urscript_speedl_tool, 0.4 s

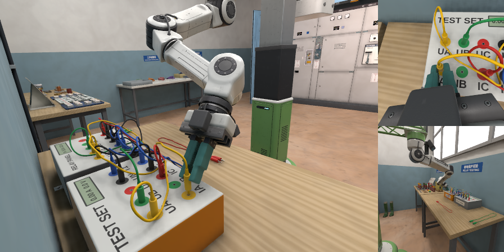R -8 203 331, -39 74 -54, -82 -1 58, 12. Base. Camera 335, -2 31 95, 100 6 0

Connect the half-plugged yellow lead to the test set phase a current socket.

speedl(in_tool([-0.010, 0.000, 0.012, 0.00, 0.00, 0.00]), a=5)
rq_move(255)
set_base([0.000, 0.000, 0.000])
